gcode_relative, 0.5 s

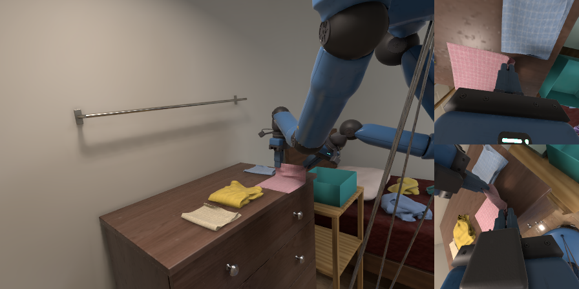R 369 -189 258, 75 1 -66, -43 -76 -49, 8. L 498 -172 246, 7 8 -99, 0 -100 -8, 3. Base. Camera -78 763 558, 70 -69 -18, -71 -70 -10

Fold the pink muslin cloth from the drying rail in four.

T1 G91 G1 X-0.2 Y24.8 Z9.7 A-12.5 B-0.5 C11.8 S4.7
T2 G91 G1 X-0.5 Y19.0 Z8.4 A-0.7 B-1.1 C0.0 S5.3
